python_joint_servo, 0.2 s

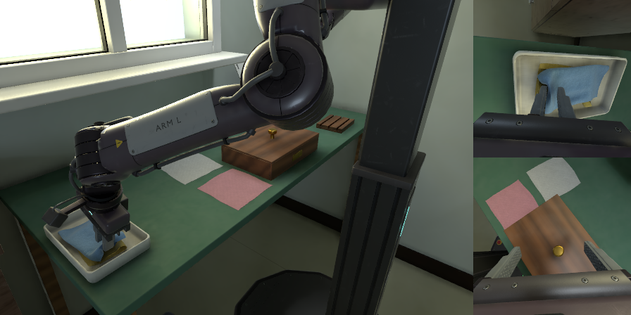R joints 11 80 -69 130 -17 -26 48, 274 -181 184, 27 38 -88, 82 -57 0, 110. L joints -27 23 21 86 -42 -38 114, 322 431 38, 30 -2 -95, 95 -7 31, 18. Torso joints 889. Base. Camera -196 668 482, 53 -72 -45, -81 -59 0
right.servo_j([0.195, 1.400, -1.205, 2.268, -0.292, -0.452, 0.844])
right.gripper.move(0.110)
left.servo_j([-0.465, 0.395, 0.373, 1.502, -0.731, -0.658, 1.993])
left.gripper.move(0.018)
torso.move(0.889)
base.move(0.000, 0.000, 0.000)

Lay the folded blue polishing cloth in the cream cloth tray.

left.servo_j([-0.481, 0.392, 0.381, 1.516, -0.735, -0.656, 1.995])
left.gripper.move(0.031)
